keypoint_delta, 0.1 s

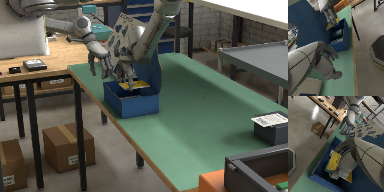R -81 581 1704, 0 100 -1, -38 1 92, 69, tips 11 7 134, 26 92 136, 7 93 135, -11 47 60. L -212 613 1952, 0 100 0, -78 0 62, 49, tips 13 -18 134, 25 -83 135, 7 -83 135, -11 -84 131. Base. Camera 1477, -1 35 94, 100 2 0

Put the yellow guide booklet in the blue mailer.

R500500512495501517507499489t499515499i499493500m500493499r500500500 L500500499497499504504500498t500500500i500500500m500500500 B500500500
